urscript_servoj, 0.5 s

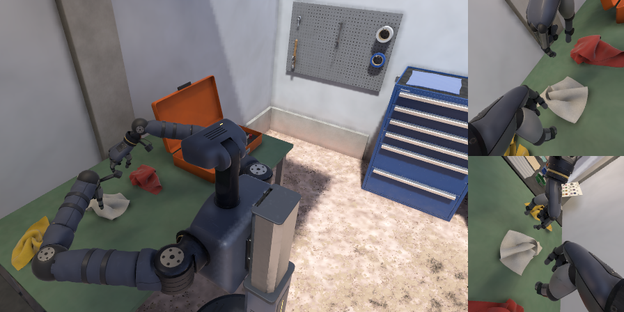R joints 91 27 -76 71 94 -64 -39, 671 -70 962, 29 -6 -96, 24 97 1, 25, tips 15 19 125, 15 75 125, 6 43 74, -10 40 66, -22 39 60. L joints 92 35 -85 93 71 -65 36, 619 92 915, 0 1 -100, -91 42 1, 25, tips 15 -19 124, 15 -74 125, 6 -43 74, -10 -41 66, -21 -39 60. Torso joints 568. Base. Camera -342 559 1803, 45 -68 -58, -83 -55 1
servoj([1.5848, 0.4713, -1.3198, 1.2447, 1.6407, -1.1193, -0.6757]) # right
rq_move(190) # right
set_thumb([0.015, 0.019, 0.125]) # right
set_index([0.015, 0.075, 0.125]) # right
set_middle([0.006, 0.043, 0.074]) # right
set_ring([-0.010, 0.040, 0.066]) # right
set_little([-0.022, 0.039, 0.060]) # right
servoj([1.6006, 0.6160, -1.4843, 1.6243, 1.2337, -1.1408, 0.6337]) # left
rq_move(189) # left
set_thumb([0.015, -0.019, 0.124]) # left
set_index([0.015, -0.074, 0.125]) # left
set_middle([0.006, -0.043, 0.074]) # left
set_ring([-0.010, -0.041, 0.066]) # left
set_little([-0.021, -0.039, 0.060]) # left
set_torso([0.568])
set_base([0.000, 0.000, 0.0000])

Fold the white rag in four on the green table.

servoj([1.4687, 0.4242, -1.2361, 1.0863, 1.7665, -1.1543, -1.2129]) # right
rq_move(191) # right
set_thumb([0.015, 0.019, 0.124]) # right
set_little([-0.021, 0.039, 0.060]) # right
servoj([1.5314, 0.5760, -1.5070, 1.6185, 1.1474, -1.0840, 0.6835]) # left
set_thumb([0.015, -0.020, 0.124]) # left
set_index([0.014, -0.074, 0.125]) # left
set_base([0.000, 0.000, -0.0002])
